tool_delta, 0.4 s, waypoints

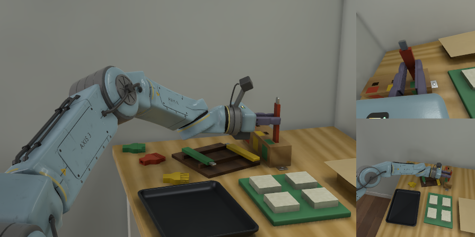R 216 420 1292, 97 9 22, 22 0 -98, 18. Camera 528, 0 31 95, 100 1 0

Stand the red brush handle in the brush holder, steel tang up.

R476500502500500500482
